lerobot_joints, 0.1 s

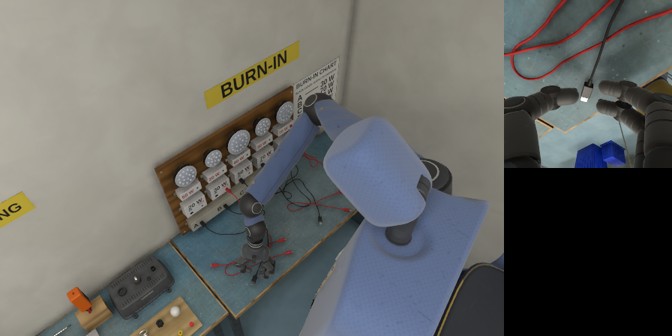R joints 74 37 -117 115 -51 -21 -50, 520 -94 35, -4 19 -98, -87 -49 -6, 25, tips 0 -24 159, 15 23 161, -15 23 160. Torso joints 919. Base. Camera 8 395 1424, 47 -50 -73, -78 -61 -8
{"j1.pos": 74.0, "j2.pos": 36.8, "j3.pos": -116.5, "j4.pos": 115.1, "j5.pos": -50.6, "j6.pos": -21.1, "j7.pos": -49.9, "grip.pos": 16, "thumb_x.pos": 0.0, "thumb_y.pos": -24.2, "thumb_z.pos": 158.5, "index_x.pos": 15.2, "index_y.pos": 23.4, "index_z.pos": 160.6, "middle_x.pos": -15.2, "middle_y.pos": 23.1, "middle_z.pos": 160.0, "t1.pos": 918.9, "forward.pos": 0.0, "left.pos": 0.0, "turn_left.pos": 0.0}

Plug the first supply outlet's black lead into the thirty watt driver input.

{"j1.pos": 73.2, "j2.pos": 36.4, "j3.pos": -116.6, "j4.pos": 114.2, "j5.pos": -50.1, "j6.pos": -21.3, "j7.pos": -50.4, "grip.pos": 16, "thumb_x.pos": 0.0, "thumb_y.pos": -24.1, "thumb_z.pos": 158.6, "index_x.pos": 15.2, "index_y.pos": 23.2, "index_z.pos": 160.6, "middle_x.pos": -15.2, "middle_y.pos": 23.4, "middle_z.pos": 160.0, "t1.pos": 918.7, "forward.pos": 0.0, "left.pos": 0.1, "turn_left.pos": 0.0}
